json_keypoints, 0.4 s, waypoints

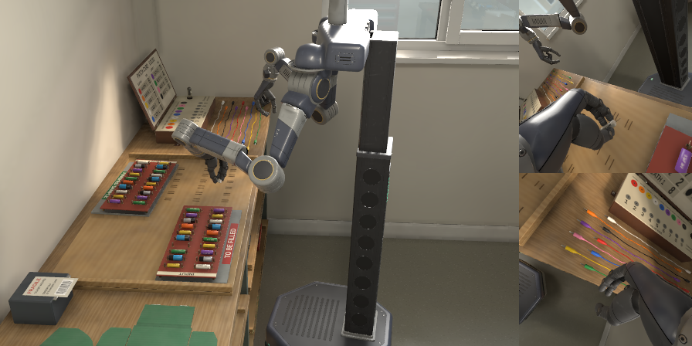R 343 -378 135, -43 0 -90, 90 0 -43, 20, tips 15 30 124, 24 64 125, 6 64 125, -10 40 66, -21 39 59. L 385 206 104, -1 -4 -100, 38 93 -4, 8, tips 15 -35 124, 24 -58 125, 6 -58 125, -10 -42 59, -22 -41 54. Base. Camera -183 1812 965, 23 -87 -44, -97 -25 -1
{"right": {"points": [394.5, -378.3, 243.3, 325.3, -378.3, 143.3, 361.4, -378.2, 126.3], "thumb": [15.4, 29.5, 124.2], "index": [23.7, 64.4, 125.4], "middle": [6.3, 64.4, 125.5], "ring": [-10.2, 40.2, 65.9], "little": [-21.2, 39.3, 59.3]}, "left": {"points": [385.5, 211.2, 223.9, 389.8, 219.4, 103.5, 379.3, 193.5, 104.6], "thumb": [14.9, -35.2, 124.0], "index": [23.8, -58.4, 125.2], "middle": [5.8, -58.0, 125.0], "ring": [-10.0, -41.7, 58.9], "little": [-21.8, -40.7, 53.9]}, "base": [0.0, 0.0, 0.000]}

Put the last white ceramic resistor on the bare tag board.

{"right": {"points": [394.5, -378.2, 243.2, 325.3, -378.3, 143.1, 361.3, -378.1, 126.2], "thumb": [15.3, 28.7, 123.9], "index": [23.6, 64.6, 125.4], "middle": [6.3, 65.0, 125.8], "ring": [-10.2, 40.2, 65.8], "little": [-20.9, 39.3, 59.3]}, "left": {"points": [387.2, 358.0, 222.6, 387.7, 359.7, 102.2, 384.8, 340.0, 103.5], "thumb": [15.4, -39.7, 122.8], "index": [23.1, -56.6, 124.9], "middle": [5.6, -55.7, 124.2], "ring": [-10.1, -41.0, 59.5], "little": [-21.4, -40.7, 53.9]}, "base": [-0.1, 0.0, 0.000]}
